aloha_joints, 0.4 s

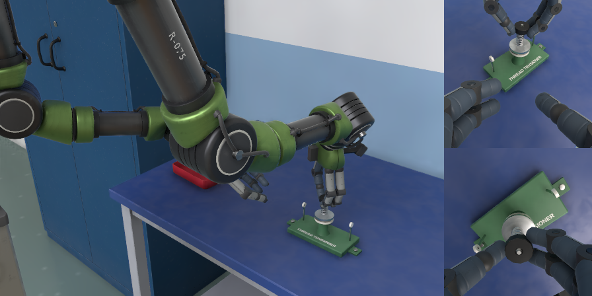R joints 0 16 71 38 -72 108, 591 -153 107, -1 0 -100, -43 -90 0, 17, tips 0 -18 144, 12 17 146, -12 15 146. L joints -19 -6 87 63 -66 28, 479 -57 130, 60 -51 -62, -65 -76 0, 34, tips 0 26 145, 12 -25 147, -12 -25 147. Torso joints 816. Base. Camera -198 -751 708, 57 69 -44, 76 -65 -3
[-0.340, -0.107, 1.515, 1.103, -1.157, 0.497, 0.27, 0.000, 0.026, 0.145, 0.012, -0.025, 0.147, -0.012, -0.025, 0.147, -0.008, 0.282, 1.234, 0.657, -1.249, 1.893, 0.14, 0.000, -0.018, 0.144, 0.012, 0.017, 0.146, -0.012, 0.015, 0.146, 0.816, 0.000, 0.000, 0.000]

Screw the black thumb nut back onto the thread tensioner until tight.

[-0.341, -0.106, 1.513, 1.103, -1.156, 0.497, 0.27, 0.000, 0.026, 0.145, 0.012, -0.025, 0.147, -0.012, -0.025, 0.147, -0.076, 0.185, 1.366, 0.318, -0.909, 2.638, 0.02, 0.000, -0.003, 0.138, 0.012, 0.004, 0.141, -0.012, 0.005, 0.142, 0.816, 0.000, 0.000, 0.000]
